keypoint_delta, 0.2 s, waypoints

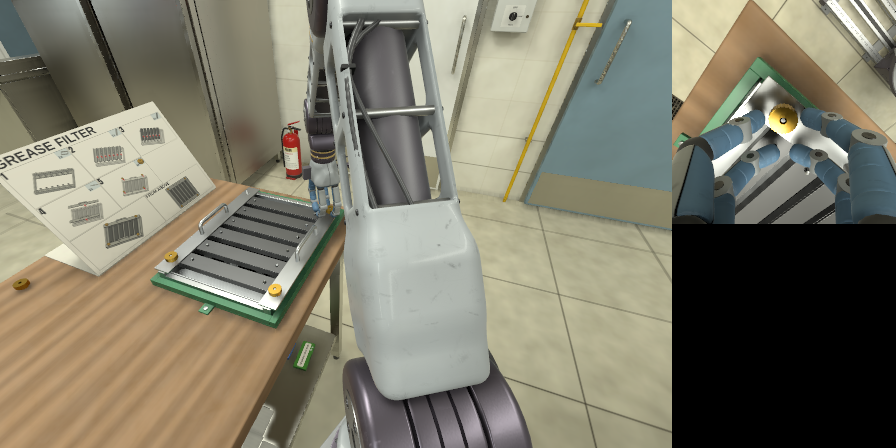R -32 479 675, -1 100 0, 37 0 -93, 32, tips 18 -24 147, 18 23 147, -18 13 143, -18 -12 143. Base. Camera 535, 0 62 79, 100 0 0

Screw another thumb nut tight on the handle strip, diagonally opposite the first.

R503500495489500488511500512t501501500i500500500m500509503r500491503 B500500500
